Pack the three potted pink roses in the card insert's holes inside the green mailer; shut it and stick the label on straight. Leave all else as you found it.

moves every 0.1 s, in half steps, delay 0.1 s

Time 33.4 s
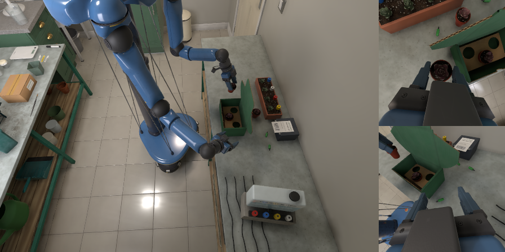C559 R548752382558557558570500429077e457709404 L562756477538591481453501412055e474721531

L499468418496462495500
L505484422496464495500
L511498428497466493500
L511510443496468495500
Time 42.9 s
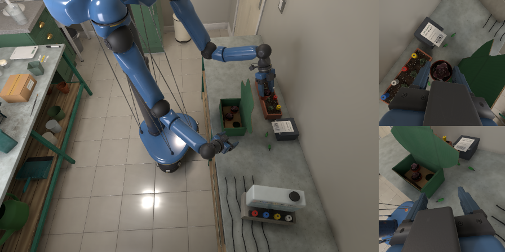C559 R548752382558557558570500429077e457709404 L600727439523587456412499452055e522704503

L459408478499480497500
L448416473498478496500
L439426469497476498500
L429442470498472499500
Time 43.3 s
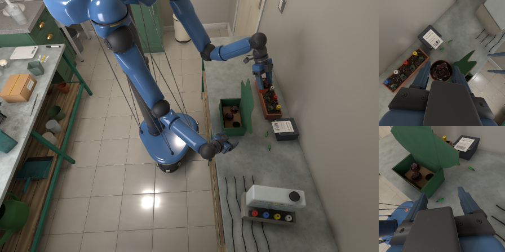C559 R548752382558557558570500429077e457709404 L591706435531586459421500439055e520703497

L422460470498468499500
L419488471497466501500
L424518474499466502500
L438548478501466503500
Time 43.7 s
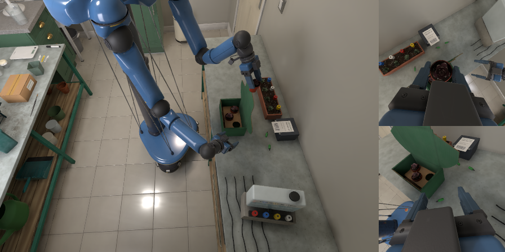C559 R548752382558557558570500429077e457709404 L574698428541585467438499422055e512704490

L452572483501466503500
L468588486502466504500
L482598488502468504500
L492602487503470502500
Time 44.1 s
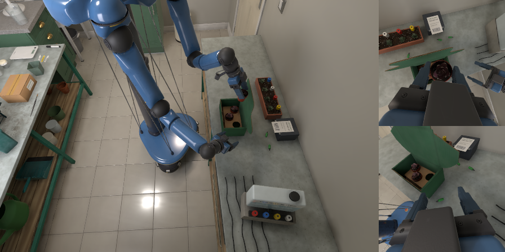C559 R548752382558557558570500429077e457709404 L563713424546586479461499408055e501709491

L500602488502470501500
L507600490500470500500
L507598493500470500500
L508586495500474500500
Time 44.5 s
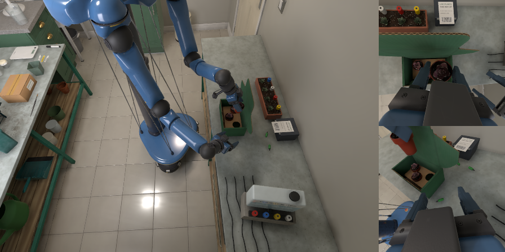C559 R548752382558557558570500429077e457709404 L563736421549587492484500401055e497710492

L508566498498480499500
L504540501497488501500
L502518501498494499500
L500506500500498500500
